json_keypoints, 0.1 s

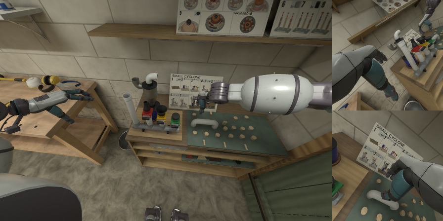R 640 -161 213, 0 0 -100, 100 1 0, 55, tips 21 20 153, 30 95 155, 6 96 155. L 444 482 335, 36 -20 -91, -79 45 -41, 119, tips 21 14 152, 30 -130 154, 6 -130 154. Base. Camera 121 8 754, 65 7 -75, 11 -99 0
{"right": {"points": [639.6, -161.5, 332.6, 602.6, -161.4, 212.5, 677.6, -160.8, 212.8], "thumb": [21.2, 20.2, 153.2], "index": [29.8, 95.2, 154.9], "middle": [6.1, 95.9, 154.5]}, "left": {"points": [400.9, 506.1, 444.0, 389.3, 513.3, 306.0, 499.1, 450.3, 363.6], "thumb": [21.4, 13.5, 151.9], "index": [29.9, -129.6, 153.6], "middle": [5.8, -130.1, 154.5]}, "base": [0.0, 0.0, 0.000]}

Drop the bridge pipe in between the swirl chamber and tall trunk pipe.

{"right": {"points": [634.5, -188.7, 287.6, 597.7, -189.2, 167.4, 672.6, -188.6, 167.8], "thumb": [21.2, 19.8, 153.2], "index": [29.7, 94.8, 154.8], "middle": [6.3, 96.1, 154.5]}, "left": {"points": [401.1, 506.2, 443.8, 389.4, 513.5, 305.8, 499.3, 450.4, 363.1]}, "base": [0.0, 0.1, 0.000]}
